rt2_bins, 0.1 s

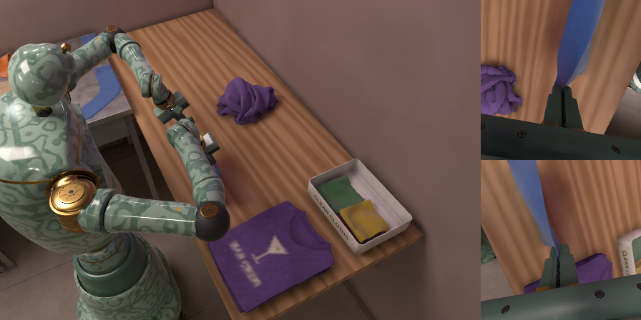R 444 -100 1031, 39 16 -91, 92 -7 38, 2. L 438 112 1018, 38 -8 -92, -93 -3 -38, 2. Base. Camera 191 -871 1984, 27 58 -77, 89 -45 -3

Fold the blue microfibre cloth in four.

0 123 128 132 128 128 128 254 123 128 132 128 128 128 255 128 128 128
